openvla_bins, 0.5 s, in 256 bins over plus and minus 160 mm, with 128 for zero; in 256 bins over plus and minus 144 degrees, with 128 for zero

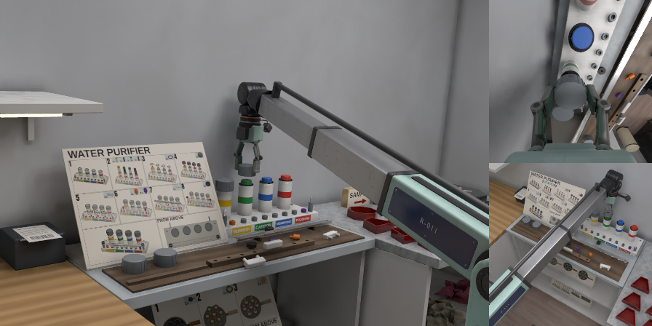R 9 13 1760, -6 98 17, 81 15 -56, 54. Base. Camera 495, 6 -98 -17

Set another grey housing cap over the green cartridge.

126 149 132 128 128 128 118 128 128 128
